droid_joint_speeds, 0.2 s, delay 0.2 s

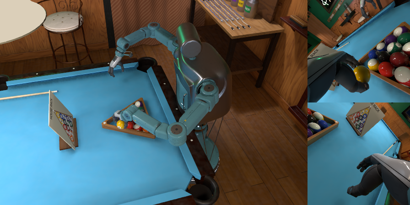R joints 99 78 -89 109 82 -63 16, 500 -375 898, -17 -5 -98, 94 29 -17, 63, tips 15 8 124, 21 86 126, 4 85 126. L joints 88 40 -83 96 82 -48 -4, 566 92 866, 3 -6 -100, -53 85 -7, 51, tips 14 -13 124, 21 -79 125, 4 -78 125. Torso joints 222. Base. Camera 684 1186 2063, -20 -70 -68, -96 27 1

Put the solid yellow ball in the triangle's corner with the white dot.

[0.00, 0.01, 0.00, 0.02, 0.00, -0.01, 0.01, 0.34, 0.000, 0.000, 0.000, 0.000, 0.000, 0.000, 0.000, 0.000, 0.000, 0.00, -0.62, 0.00, -0.72, 0.18, 0.02, -0.42, 0.62, 0.008, 0.000, 0.004, 0.000, 0.000, 0.000, 0.000, 0.000, 0.000, 0.000, 0.000, 0.000, 0.00]
